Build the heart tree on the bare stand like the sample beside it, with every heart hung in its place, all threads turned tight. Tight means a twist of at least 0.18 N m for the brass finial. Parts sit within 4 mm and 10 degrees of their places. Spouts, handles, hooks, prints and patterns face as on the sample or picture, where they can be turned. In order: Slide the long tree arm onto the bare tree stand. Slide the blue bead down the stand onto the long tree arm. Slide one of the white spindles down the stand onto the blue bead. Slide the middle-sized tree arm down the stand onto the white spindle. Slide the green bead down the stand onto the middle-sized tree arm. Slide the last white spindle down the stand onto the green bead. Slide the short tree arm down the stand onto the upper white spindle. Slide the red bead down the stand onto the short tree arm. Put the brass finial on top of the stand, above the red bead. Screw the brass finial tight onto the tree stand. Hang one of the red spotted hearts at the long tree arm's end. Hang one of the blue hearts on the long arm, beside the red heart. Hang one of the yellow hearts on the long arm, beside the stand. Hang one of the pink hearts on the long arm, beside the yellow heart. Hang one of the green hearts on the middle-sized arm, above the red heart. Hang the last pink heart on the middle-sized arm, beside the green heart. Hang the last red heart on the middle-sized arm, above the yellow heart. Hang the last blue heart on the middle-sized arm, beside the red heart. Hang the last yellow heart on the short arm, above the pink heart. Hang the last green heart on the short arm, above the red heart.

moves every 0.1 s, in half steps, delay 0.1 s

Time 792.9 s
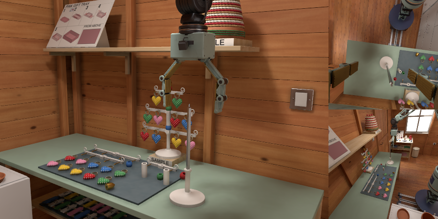C510 R523541489500600500418500557176e438404428

hold
R494502504500502500500
R487506512501504498492
R471512528501510496500
R455520543500516494491
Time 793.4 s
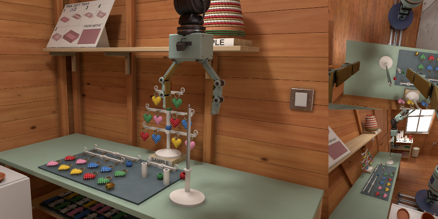C510 R521542492501600500420501560168e436403429

R439526556501520492500
R427530567502522490491
R421532571503526491500
R418532574503526491492
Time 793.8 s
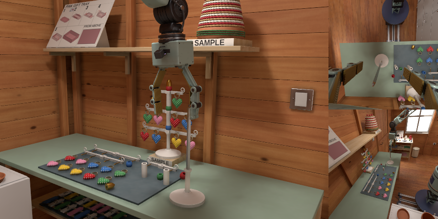C510 R506548505508600500431505572151e428402435

R420534573503526491500
R418534572503526491492
R420534573503526492500
R422534574505524493491
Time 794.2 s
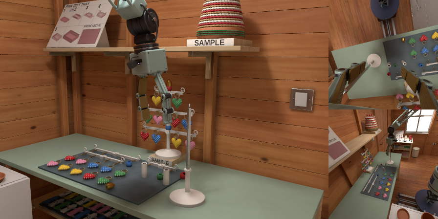C510 R490555520516599499447510584135e419403445

R420534573505524493500
R418534572505526491492
R420534573503526491500
R421534571503526491491
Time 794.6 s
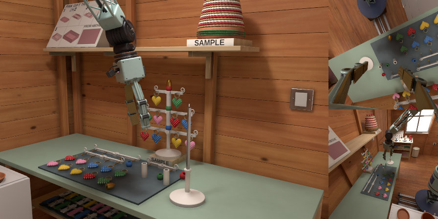C510 R473562535522597497464511593118e411406457

R420534573503526492500
R420534573505526493492
R422534574505524491500
R421536571503524491491
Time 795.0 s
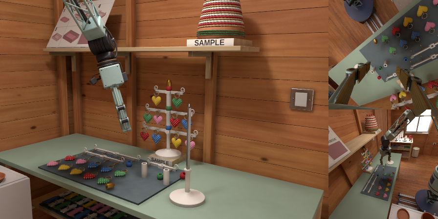C510 R457569550528596493484512598102e402413471

R420536573503526491500
R420534573503526491492
R420534573505524491500
R420534573505524491492
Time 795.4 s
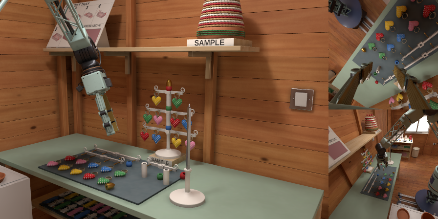C510 R440576565534593489503511599085e392423485

R428536574505526491500
R440538578503526491491
R464542582503524492500
R487546587503524491491
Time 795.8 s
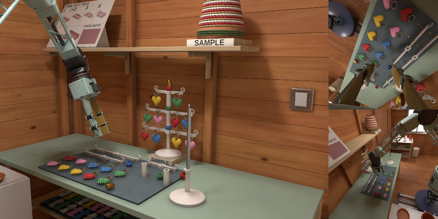C510 R428584581537591483523509597068e384437501

R512550590505526491500
R525552594505526491492
R534552593505524491500
R534550589504522489500
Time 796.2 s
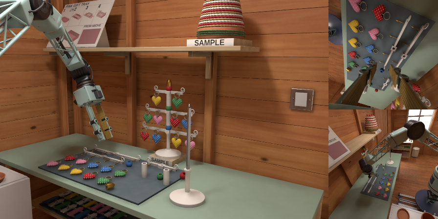C510 R431594600538589476542506591051e386461518

R533548580504518489494
R530548575506516489500
R526546563506514489500
R520540544505510491500
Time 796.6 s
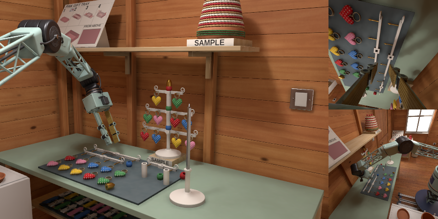C510 R436603615540587471555503584045e388488530

R513530524
R509518510503500497500
R505510504
hold
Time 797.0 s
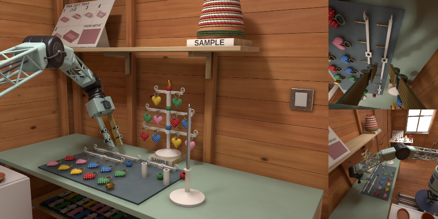C510 R438608619541587471557500582045e389496532

hold
hold
hold
hold
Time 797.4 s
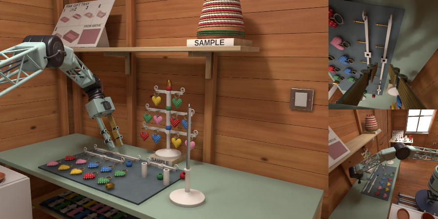C510 R438608619541587472556500583045e389495532

R501510498
R501520498
R503534499500498500500
R502538501
R502534501
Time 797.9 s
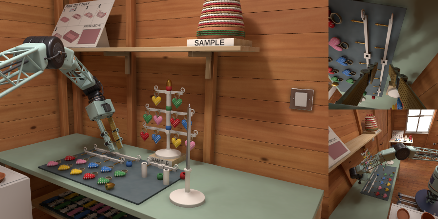C510 R438613618541587472556500583045e389498533

R500520500
R500508500
hold
hold
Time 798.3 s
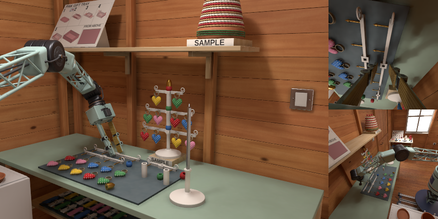C510 R438617618542587472556500583045e389500533

R500500500500500500467
hold
R500500500
hold
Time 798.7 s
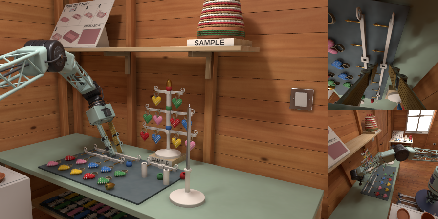C510 R438617618542587472556500583032e389500533

hold
hold
hold
hold
R500492500
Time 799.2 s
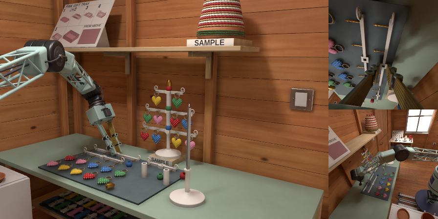C510 R438617618542587472556500583025e389499533

R500482500
R500464500
R500450500
R499434497
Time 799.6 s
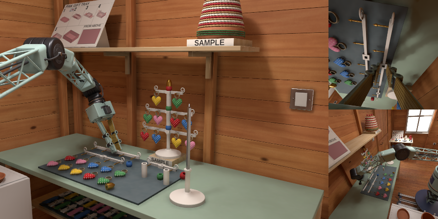C510 R438611619542587473556500583025e389495532

R497430490
R491434473498504499500
R482442455498506499500
R474452431497508501500
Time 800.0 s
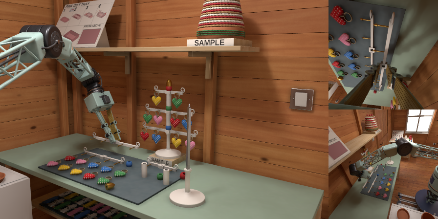C510 R437597613542587472557499582025e387482528

R468460412497508501500
R474462401497510501500
R485460401497512503500
R511456406496514505500
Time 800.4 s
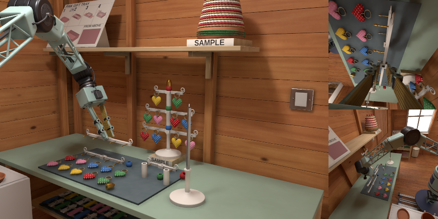C510 R431589595541586471561498579025e385459517

R532452412496514505500
R552446417497514503500
R561442420496512501500
R567442422496512501500
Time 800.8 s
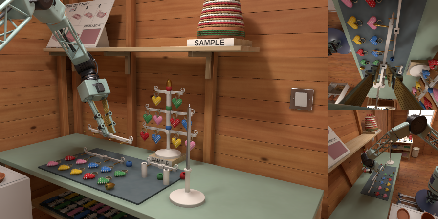C510 R440579577537587468567499574025e391444505

R567444422496512501500
R569442421496512499500
R569440421498510499500
R567442420498510499500
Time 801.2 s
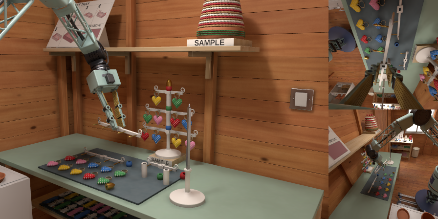C510 R454567561534587465572499569025e399432493

R567442420496512499500
R567442422496512499500
R569442423496510499500
R567442420496510499500
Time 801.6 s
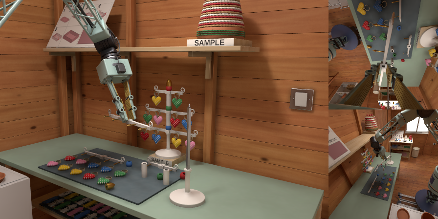C510 R468555544531587462577500564025e406422480

R567442422498510499500
R567442422498510499500
R567444420498510499500
R567444422496510499500
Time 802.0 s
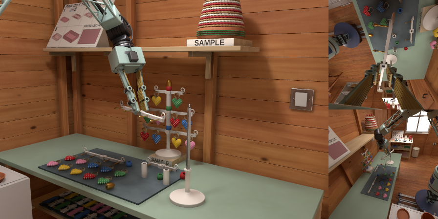C510 R481544528528587461581500558025e412414468

R567442422496510499500
R567442422496510499500
R568444425496510499500
R571452432496510499500
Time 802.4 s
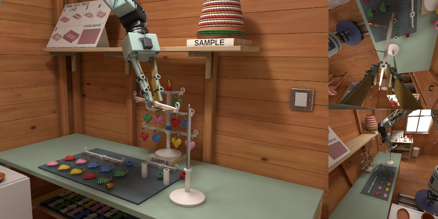C510 R495532512525587458585500552025e417408456

R577460445497510497500
R581474466497510497500
R579488482497508497500
R569500498
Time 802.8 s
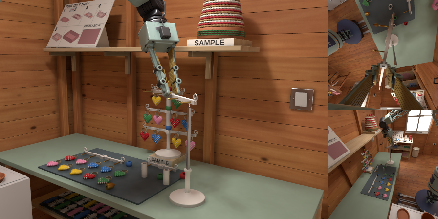C510 R511526504522587456589501546025e426410453

R552506504
R532506505499500496500
R518504504
hold
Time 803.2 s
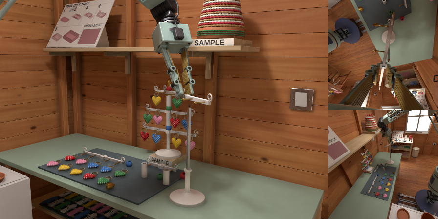C510 R519527504522587455589501545025e431413455

R501500503
hold
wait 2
R504502501
R508506503
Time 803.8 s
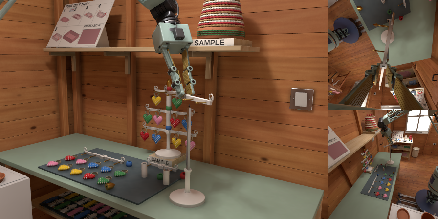C510 R519527504523587455589500545025e431413455

R512512507502498501500
R516514508
R514518507503498499500
R511522504
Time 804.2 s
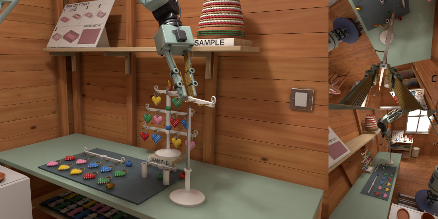C510 R522529506523587456589500546025e433415457

R506524502
R502528501
R500534500
R500540500
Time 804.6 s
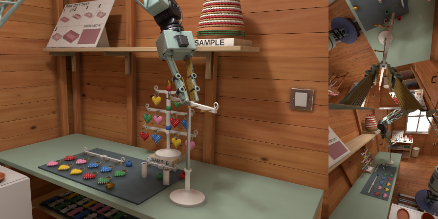C510 R523534506523587457589499546025e434417458

R499552502
R500562500
R500572500
R500572500
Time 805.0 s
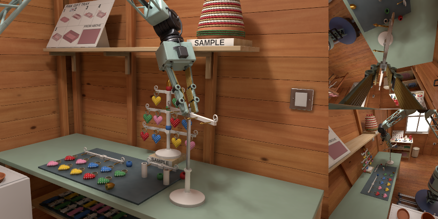C510 R523546506523587456589499546025e437420461

R499574502
R499572502
R500574500
R500574500
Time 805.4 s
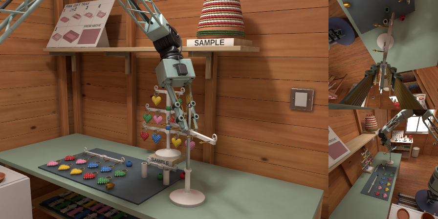C510 R523561506523587456589499546025e440426466

R499574502
R500574500
R500572500
R499570502
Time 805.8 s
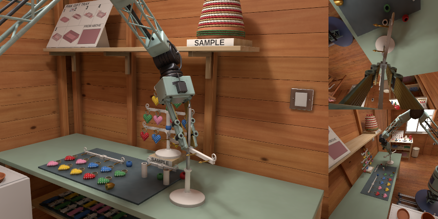C510 R523577506524587456589499546025e444432471

R500564500
R500552500
R502534501
R499516502500500500513
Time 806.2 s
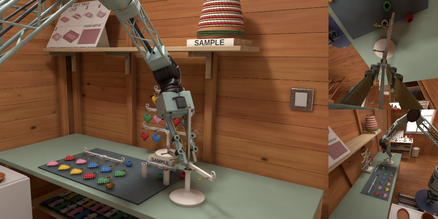C510 R523589506523587456589499546025e447438474

hold
hold
R500500500
hold
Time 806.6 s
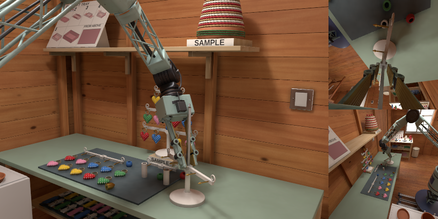C510 R523590506524587456589499546038e447438475

hold
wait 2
R500494500
R499488504
R492480516
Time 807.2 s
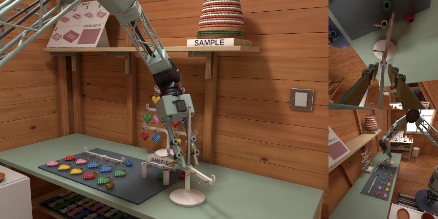C510 R523590506524587456589499546038e447437474

R482476532
R467474539
R453476536500500500500
R439484514
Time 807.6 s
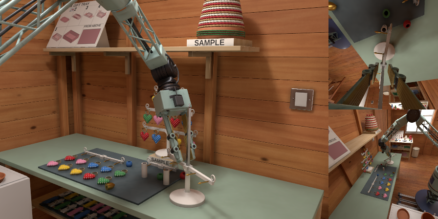C510 R518585512524587456589499546038e442436476

R427492490
R421500478500498500500
R418506485499494502503
R418512515499492502503
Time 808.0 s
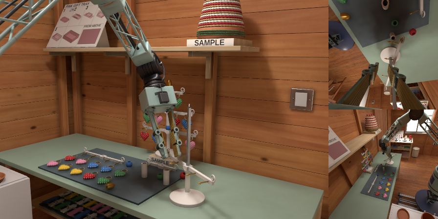C510 R503583511525587457588498548038e432429475

R420518545499488504500
R423522570499486504500
R423524578499486504500
R422524585499486502500
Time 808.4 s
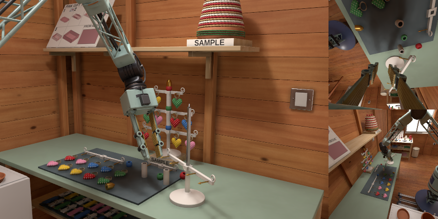C510 R487587520529587459583499556041e422430483

R422526586499484502503
R422526585501484503500
R423526583502484501500
R423524583502484501500
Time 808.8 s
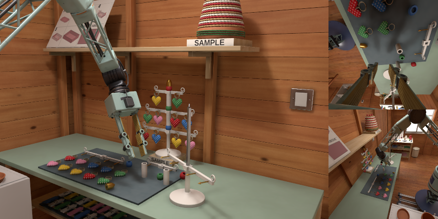C510 R470592538533586462576500564044e411437494

R424524585502482501503
R439524586501482503500
R456526591503484503500
R484528596503484503500
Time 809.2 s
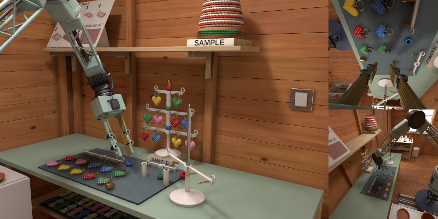C510 R456597556537586465568500573047e402444503

R504528599502484501500
R520530592502484501500
R524532579503486499503
R522528555504490499503
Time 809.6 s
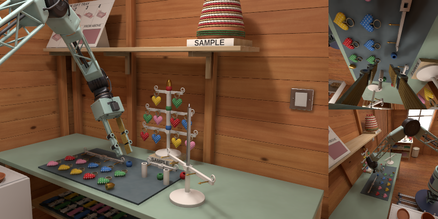C510 R457603575539586468560502580047e401458513

R515526535504494499500
R510518514
R507512505
hold
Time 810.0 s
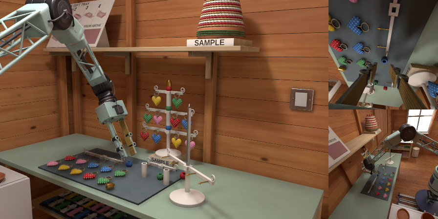C510 R459607581540586470558501582050e402463516

hold
R500500500
hold
hold
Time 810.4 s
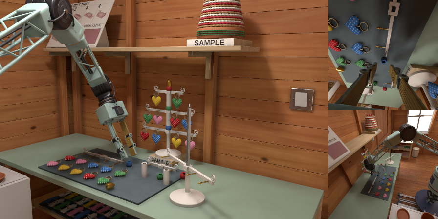C510 R459608581541587471557500582050e402462515

R501510498
R503520499
R503534499
R503540499
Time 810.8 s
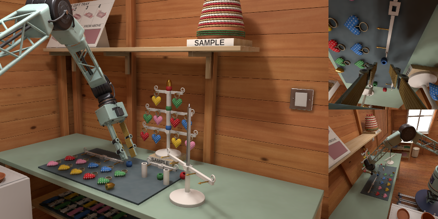C510 R460611581541587471557500582050e403464516

R500532500
R500520500
R500508500
hold
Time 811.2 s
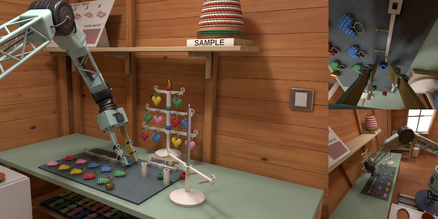C510 R460616581541587471557500582050e403467518

hold
R500500500500498500465
R500500500
R498500499500500500500
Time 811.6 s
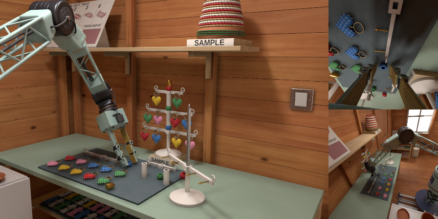C510 R460617581541587471557500582049e403467518

hold
R500500500
hold
hold
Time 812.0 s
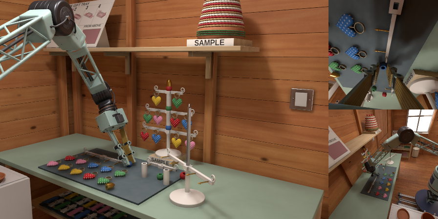C510 R460617581541587471557500582027e403467518

hold
R500492500
R500482500
R501466498
R505452493
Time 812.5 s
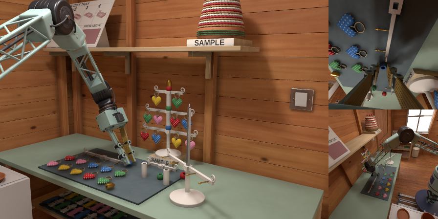C510 R460614581541587471557500582027e403465517

R511436481500502500500
R519428466500504500500
R529426451499506502500
R537424439497506501500
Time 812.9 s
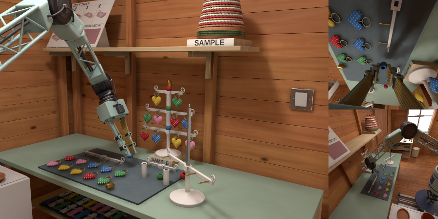C510 R462601576541587472558499582027e404453509

R542424432497508501500
R543424428498508499500
R544424427496508501500
R544422427496508501500
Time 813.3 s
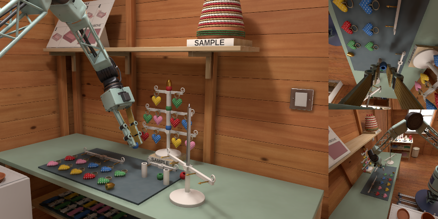C510 R471586562539587471561499579027e409438496

R544424427496508501500
R544424427496508499500
R543424428496508499500
R545424429496508499500
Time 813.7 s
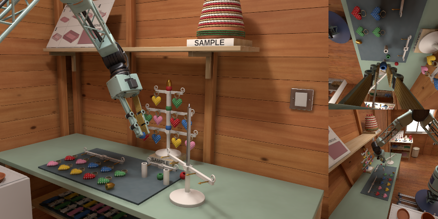C510 R480570547538587469565499576027e412426483

R544424427496508499500
R544424427496508499500
R543422428496508499500
R546424427496508501500
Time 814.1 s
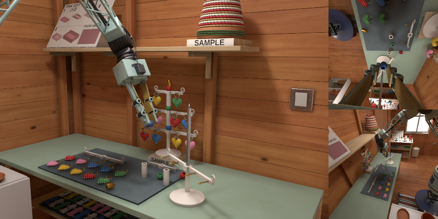C510 R488554532536587467568499573027e414416469

R545424429498508499500
R545424429498508499500
R544424427496506499500
R546428432496506499500
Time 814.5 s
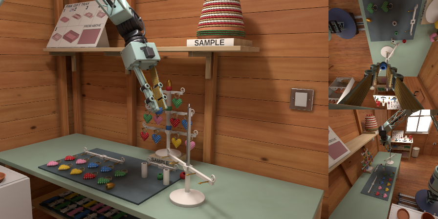C510 R498538517534587465572499569027e416407456

R554438441496508499500
R561450454496508499500
R570472477496506499500
R571488492497504497500
